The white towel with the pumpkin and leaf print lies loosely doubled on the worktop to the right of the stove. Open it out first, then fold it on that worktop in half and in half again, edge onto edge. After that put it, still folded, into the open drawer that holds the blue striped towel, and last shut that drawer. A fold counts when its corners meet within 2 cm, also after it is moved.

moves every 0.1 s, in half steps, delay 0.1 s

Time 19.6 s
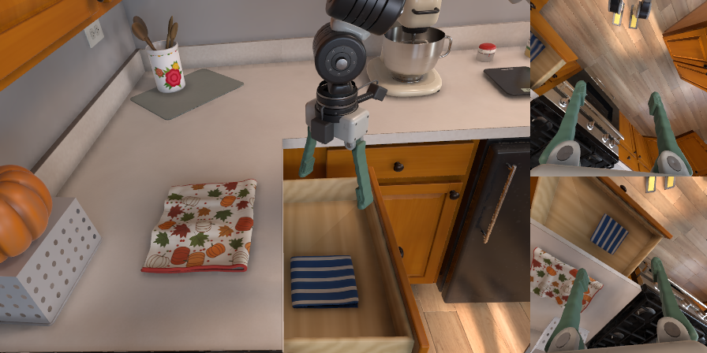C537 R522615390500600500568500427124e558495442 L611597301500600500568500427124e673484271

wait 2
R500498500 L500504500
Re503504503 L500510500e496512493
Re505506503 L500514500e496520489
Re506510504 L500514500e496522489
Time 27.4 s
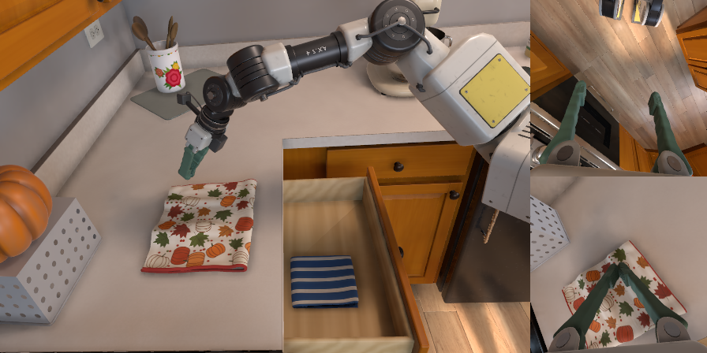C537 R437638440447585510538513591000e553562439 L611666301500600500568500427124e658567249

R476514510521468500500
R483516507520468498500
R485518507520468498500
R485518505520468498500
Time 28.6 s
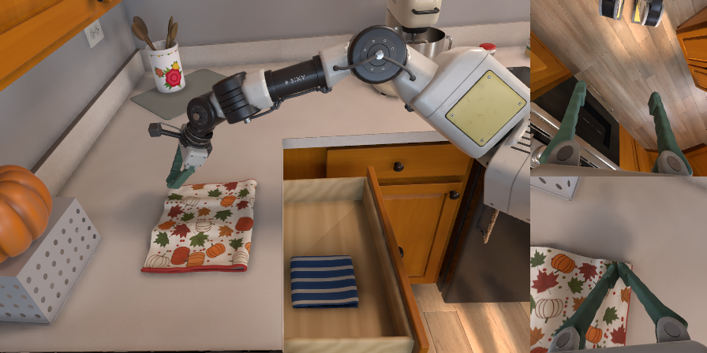C537 R426648444447584511469469590000e545568430 L611666302500600500568500427124e658567249

hold
hold
hold
R507512502500500500500
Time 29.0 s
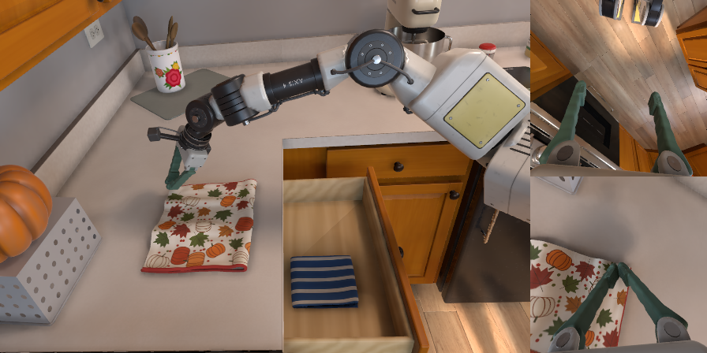C537 R426649444447584511466467588000e544568429 L611666301500600500568500427124e658567249

R512526505
R514536506
R514538504
R509532503
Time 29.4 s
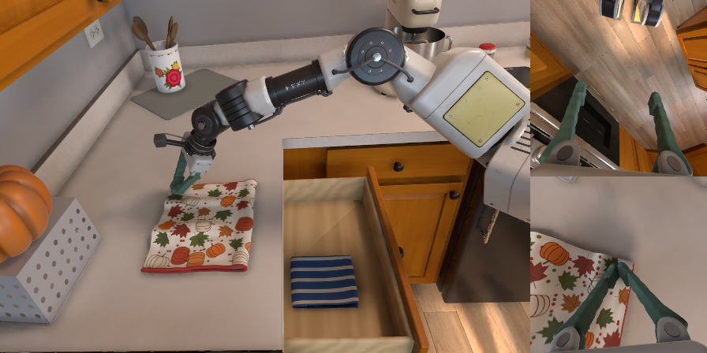C537 R428654445447584511466467588000e545568431 L611666302500600500568500427124e658567249

R504520501
hold
R501510502
R501510502
hold
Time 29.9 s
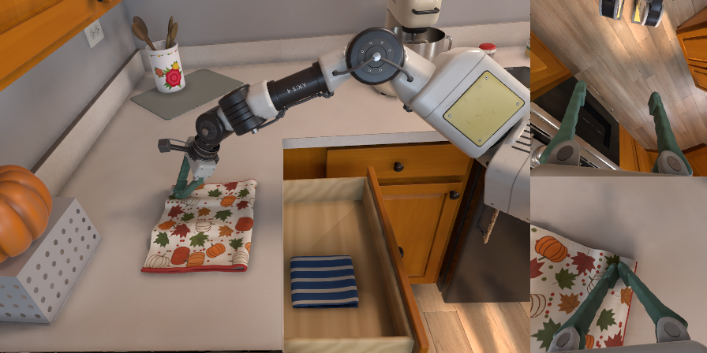C537 R429657445446584511466466588000e545569433 L611666301500600500568500427124e658567249

hold
R494508514502500499500
R486508530502502499500
R478506549503504503500
R470504564504504505500
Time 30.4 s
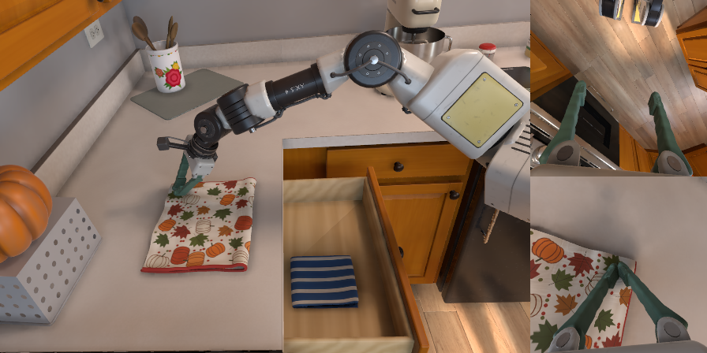C537 R427657450446583513467465588000e544571433 L611666301500600500568500427124e658567249

R467504580506506511500
R468504590507510517500
R476504596507512521500 L500500500
R484504600505514522500
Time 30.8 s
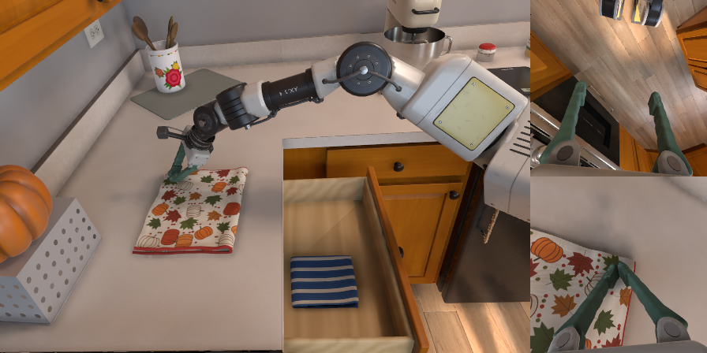C537 R421656468438576520477458588000e542577439 L611666301500600500568500427124e658567249

R494504600502516518500
R507504601499520515500
R525506593495522510500
R541506583490524503500
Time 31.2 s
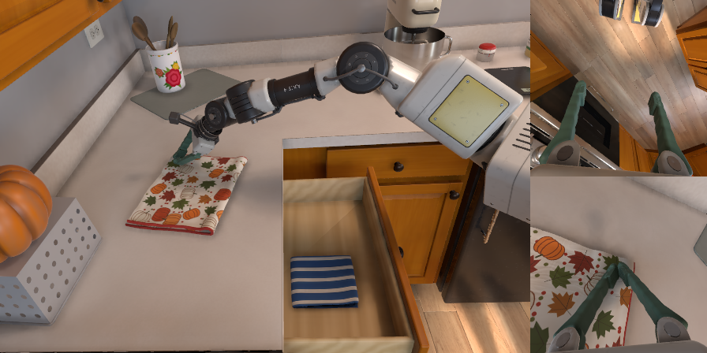C537 R422656488434569528493458590000e546580449 L611666301500600500568500427124e658567249

R555506568484528497500
R565508551479528492500
R573506531477528493500
R579506519477530495500
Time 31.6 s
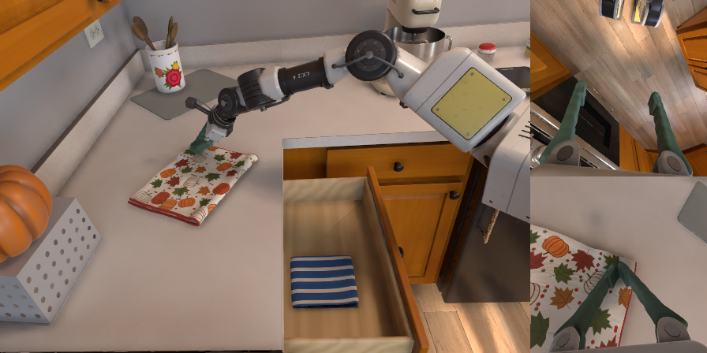C537 R436656499441575529511471595000e553576456 L611666301500600500568500427124e658567249

R586504506477532499500
R587504495478532503500
R586504487478532503500
R584504480478532503500
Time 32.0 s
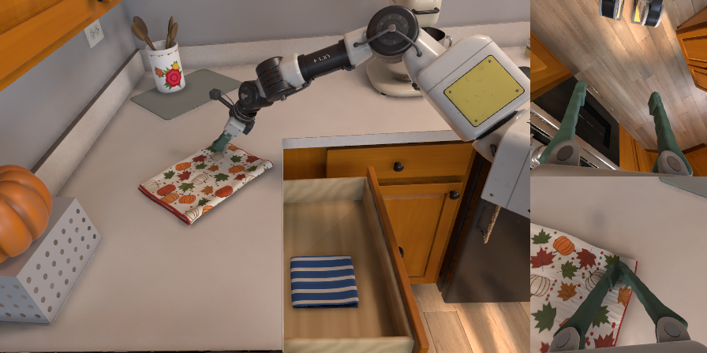C537 R451657498445578530530485594000e562570462 L611666301500600500568500427124e658567249

R579504471478532503500
R574504462476532503500
R568502455476530503500
R561504449476530503500
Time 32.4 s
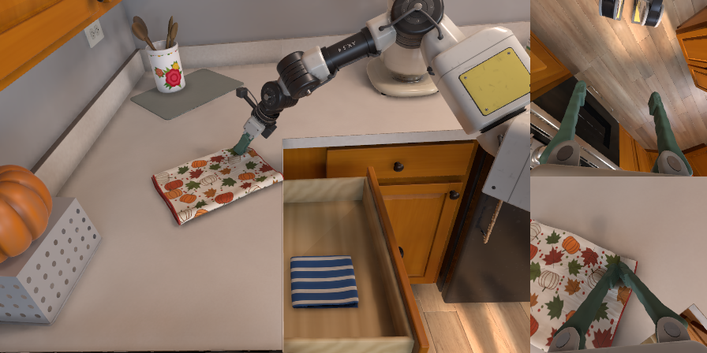C537 R469657490448581528554505584000e578562469 L611666301500600500568500427124e658567249

R552504439476530503500
R541502432476528503500
R530504430476526503500
R520504433476522503500
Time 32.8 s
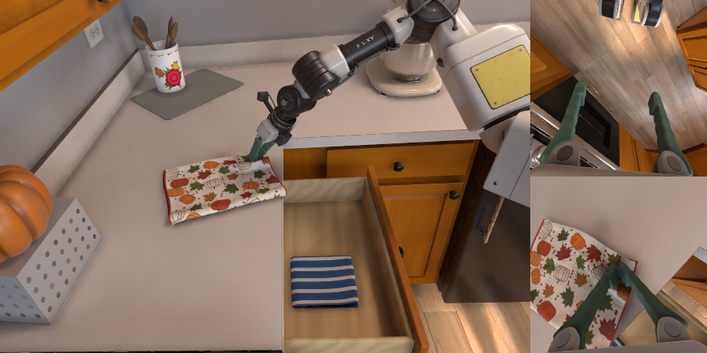C537 R479657476450583525570521569000e583560470 L611666301500600500568500427124e658567249

R511504444482518502500
R506504460487512500500
R501504477492506501500
hold
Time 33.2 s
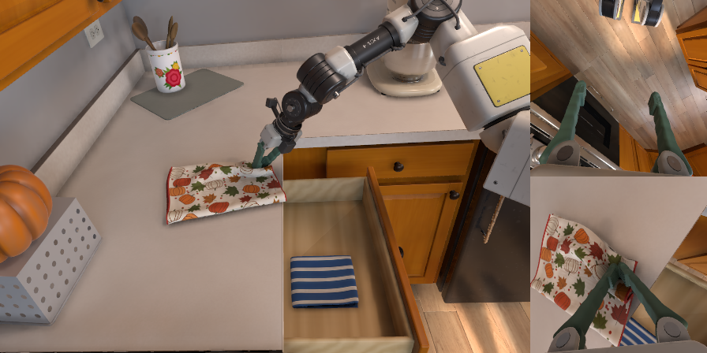C537 R481657467451585521576529559000e583561471 L611666301500600500568500427124e658567249

R497504499
hold
hold
R497504511502498499500
R497504524504498499500
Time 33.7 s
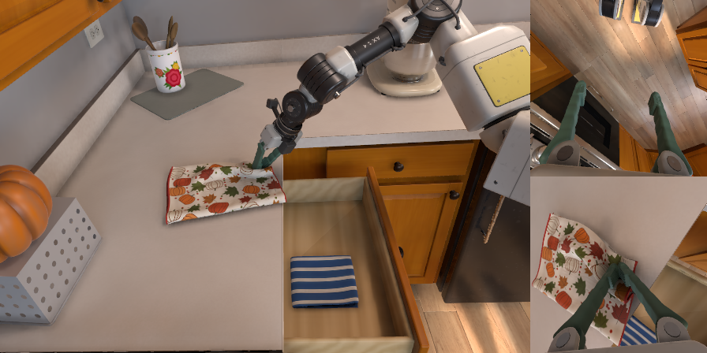C537 R481657467451585521576529559000e584561471 L611666301500600500568500427124e658567249

R496504541505498496500
R496502554507498496500
R496502554508498498500
R496498545506496498500
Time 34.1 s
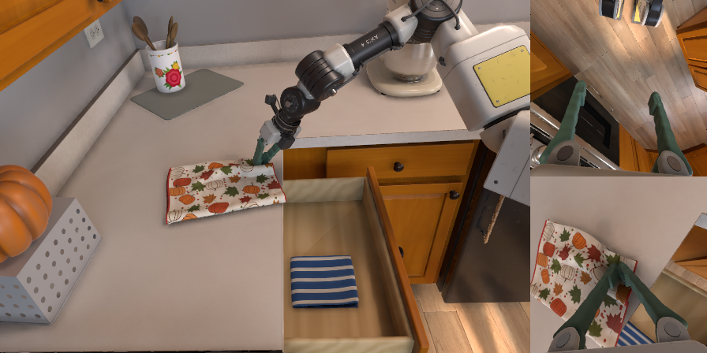C537 R481657476453585524575525561000e584561471 L611666301500600500568500427124e658567249

R495484529506494498500
R494468514506492498500
R495458504506492498500
R498460501504494499500
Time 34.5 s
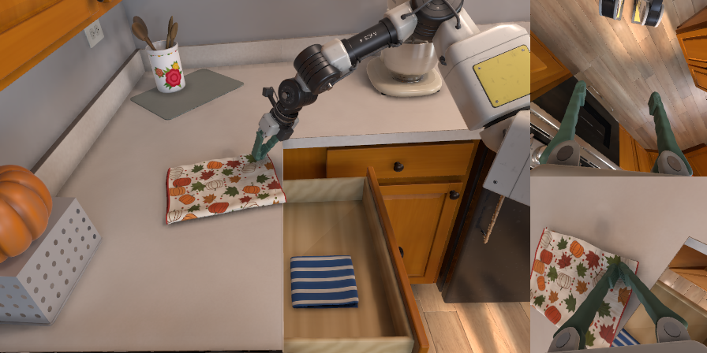C537 R480653481453585524573522565000e586558470 L611666302500600500568500427124e658567249

R498478501502496499500
hold
R498500501
hold
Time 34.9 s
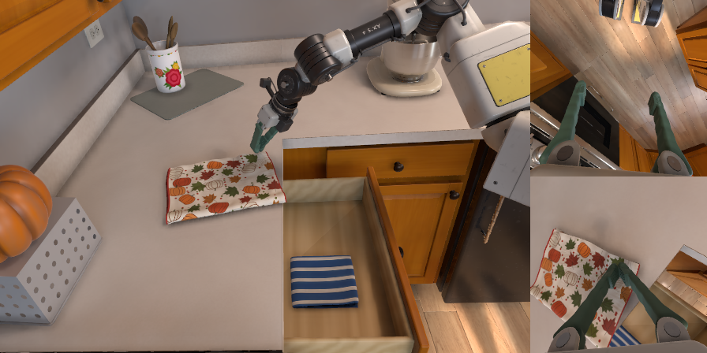C537 R480649481453585524571520567000e586557469 L611666301500600500568500427124e658567249

R497498499502500499510
R487498498504494499507
R474498498508488498511
R457494497511480496500
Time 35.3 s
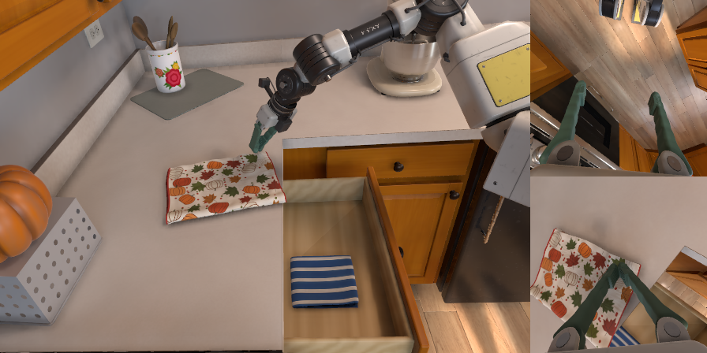C537 R478648480453585525569519569004e584557468 L611666301500600500568500427124e658567249

R444490495513472496515
R437490493515468495500
R437490493516470497508
R437488493516470497500
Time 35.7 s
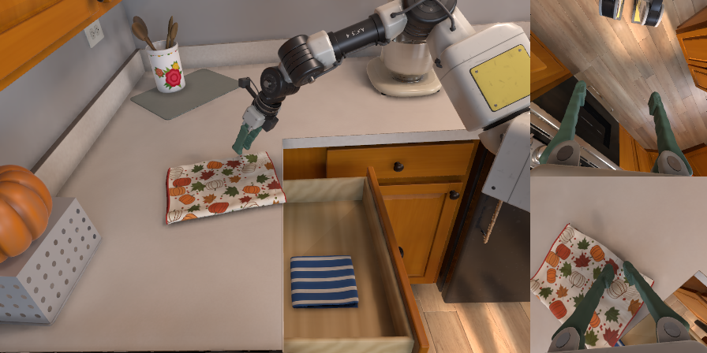C537 R466646480451584524554508584021e574558462 L611666301500600500568500427124e658567249

R437490493516468497506
R437494495513468500500
R439498494508468506503
R442502497501468510500
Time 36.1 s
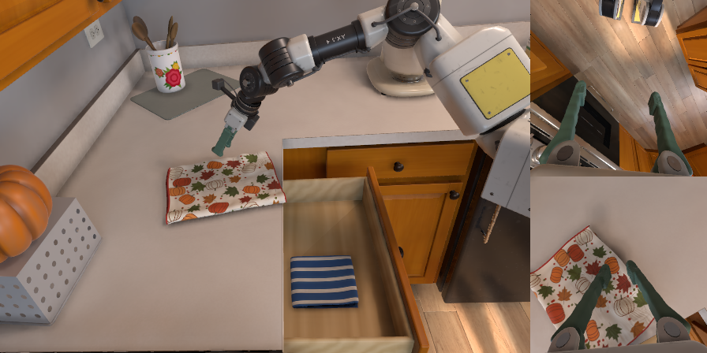C537 R452644478448583520533498594034e566562458 L611666301500600500568500427124e658567249

R444506497498468513503
R444508495496468514500
R441508494496466514503
R442506495496466514500
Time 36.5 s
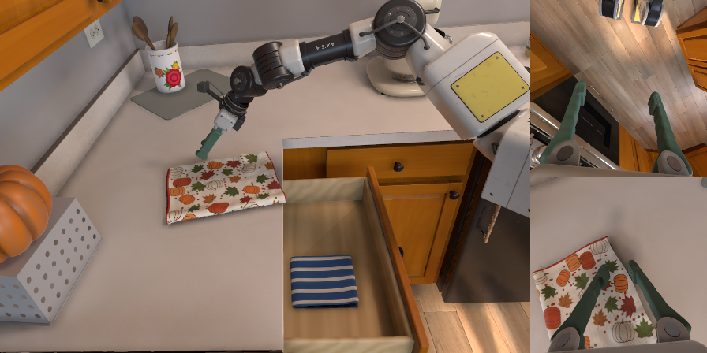C537 R440646477438578505510501600039e562570463 L611666301500600500568500427124e658567249

R446506496495468512500
R457506497495476510500
R470504497497484509500
R485502499500492506500
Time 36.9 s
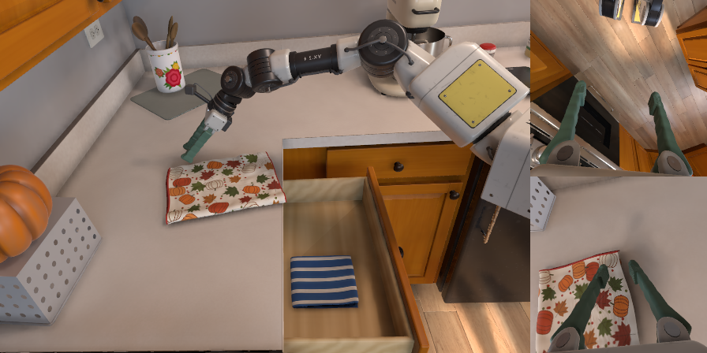C537 R430647477433574490490504599040e558579464 L611666302500600500568500427124e658567249

hold
hold
hold
R498512494500498500500
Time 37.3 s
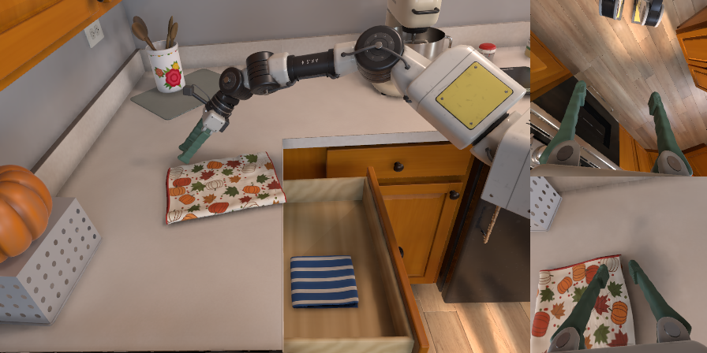C537 R428647477432572488486503599040e557581465 L611666301500600500568500427124e658567249

R498524488
R498534488500498500500
R497532490500498500500
R498524494
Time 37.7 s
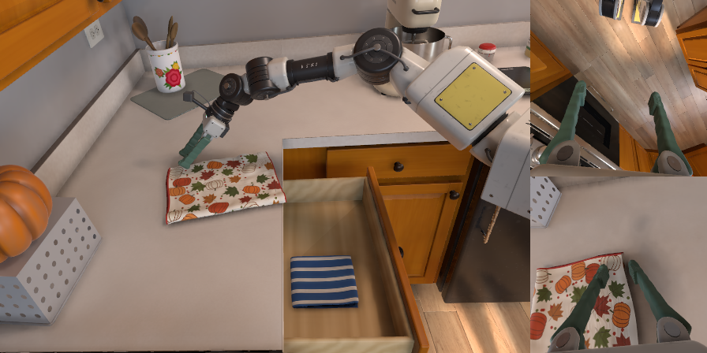C537 R428653475432572487485503599040e556584465 L611666301500600500568500427124e658567249

R501514496500500500489
R502506493
R501502491500500500477
R501502489
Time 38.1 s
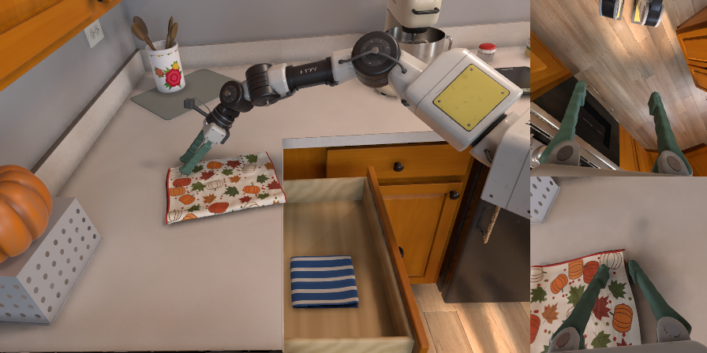C537 R428655473432572487485503599035e556584466 L611666301500600500568500427124e658567249

R500502487500500500490
R500502487500500500491
R500500487500500500491
R499500490500500500490
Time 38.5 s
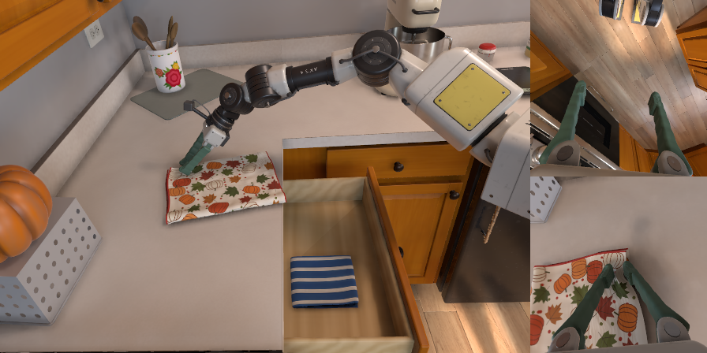C537 R428656471432572487485503599019e556583465 L611666301500600500568500427124e658567249

R500500494498500501492
R501502496498500501495
hold
R500500500
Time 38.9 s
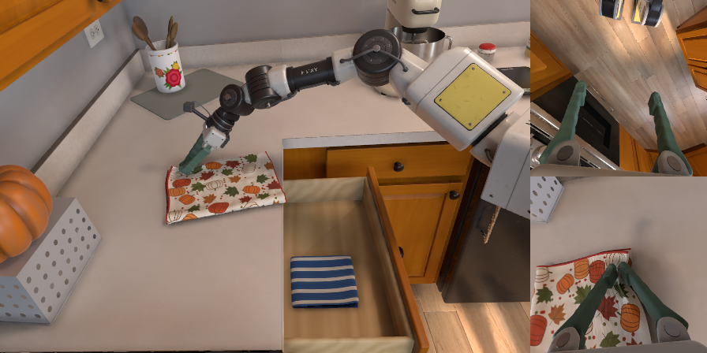C537 R428656469432572486485504599003e556583465 L611666301500600500568500427124e658567249

hold
hold
R500500500500500500490
hold
hold
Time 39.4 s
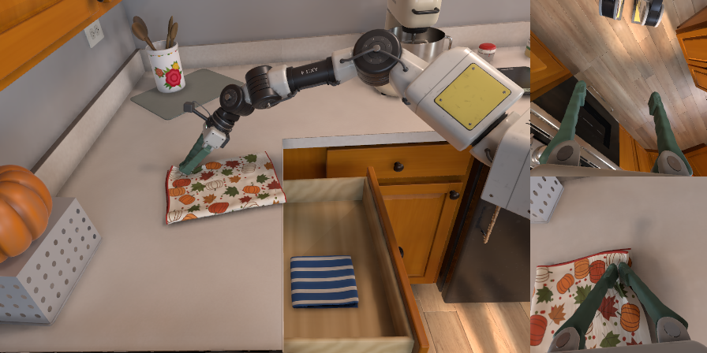C537 R428656469432572486485504599003e556583465 L611666301500600500568500427124e658567249

R499486496
R501470489502500499500
R502446474
R503430457502502499500
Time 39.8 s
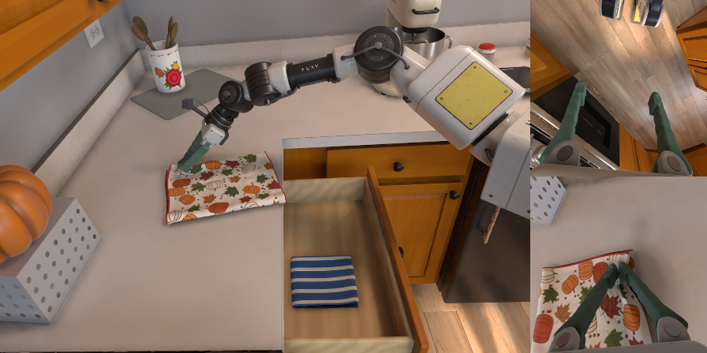C537 R428650467432572487485503599003e557579464 L611666302500600500568500427124e658567249

R503428436504504499500
R504438419506504498500
R502448409506504498500
R502458403506504498500
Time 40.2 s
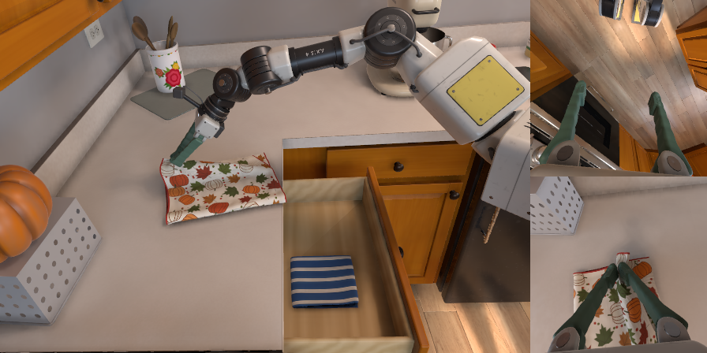C537 R428637453432573491487500599003e558570457 L611666301500600500568500427124e658567249

R503468398506504498500
R503478396506504498500
R502484394506504500500
R503492392506504500500
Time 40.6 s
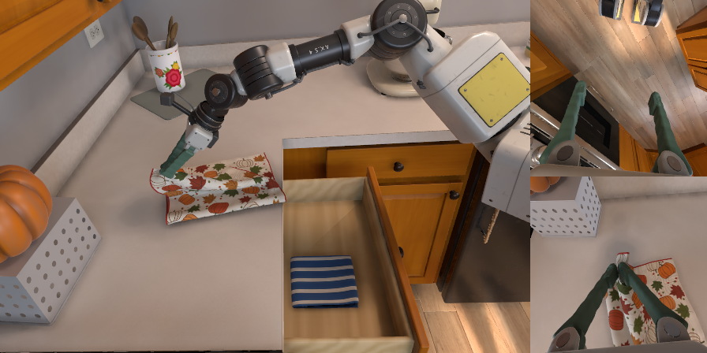C537 R428630428432573497491495599003e556559441 L611666301500600500568500427124e658567249

R504500394506504500500e479496448
R503508396506504500500e470514459
R503516396506504498500e465522457
R503520396506506498500e466518439
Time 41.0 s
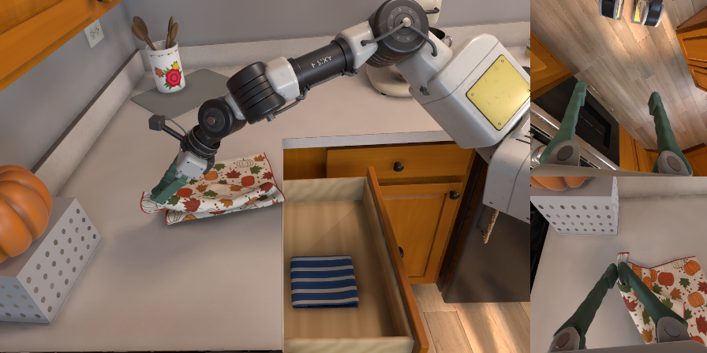C537 R429632405433574503494490599002e550560430 L611666301500600500568500427124e658567249

R503528398506506500500e465520431
R504538400506504500500e465530436
R502548407506504500500e462542441
R500554414504504501500e463544438
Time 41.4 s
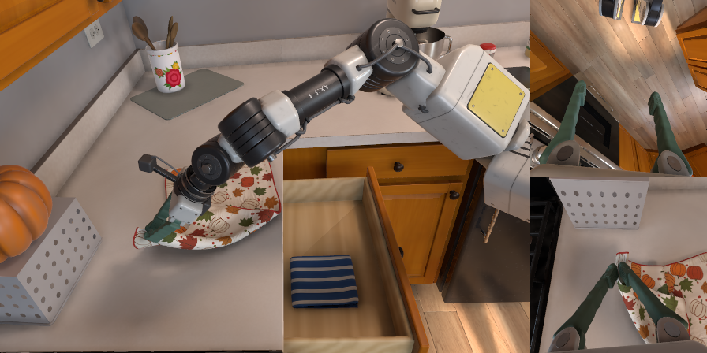C537 R429639384433574509498485599002e542566415 L611666301500600500568500427124e658567249

R501562424504504501500e467548441
R498562434504504501500e469552443
R482550445504506501500e470556434
R470534453504508501500e475558422
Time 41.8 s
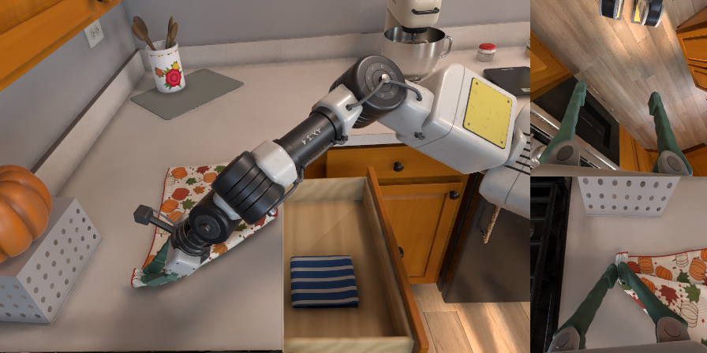C537 R428651370433573514501482598002e537574406 L611666301500600500568500427124e658567249

R469520464505508503500e481556428
R478512476505508503500e491546444
R488504489
R495500497
